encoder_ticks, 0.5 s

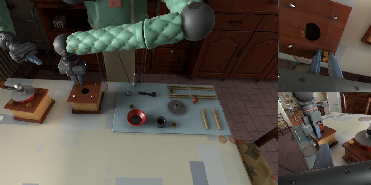R joints 80 132 -117 140 -5 33 60, 324 -470 183, 70 68 -22, 70 -72 0, 0. L joints 95 -5 -105 111 89 -74 -79, 436 -300 116, 0 0 -100, -25 -97 0, 18. Torso joints 639. Base. Camera 1078 -175 716, -63 19 -75, 26 97 3
2960,3547,718,3644,1992,2418,2731,0,3126,1987,858,3306,3059,1205,1148,18,639,0,0,2048

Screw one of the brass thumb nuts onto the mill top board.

2959,3547,719,3644,1992,2419,2731,0,3133,1985,855,3305,3065,1210,438,15,639,0,0,2048
